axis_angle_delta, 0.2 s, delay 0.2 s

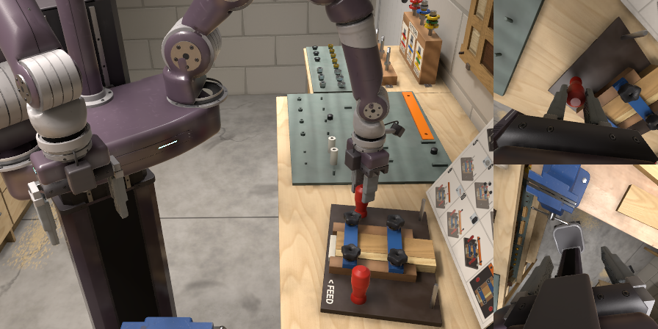R 321 -138 1162, 0 0 -100, 0 -100 0, 94. L 297 463 939, -1 0 -100, 98 -19 -1, 33. Base. Camera 957 -245 1630, -72 44 -54, 55 84 -4

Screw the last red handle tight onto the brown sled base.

right position: 0.0 0.0 0.0
left position: 0.0 0.0 -0.1; rotation: 0.00 0.00 -1.00 14.8; gripper: 2.3
base: 0.0 0.0 0.0
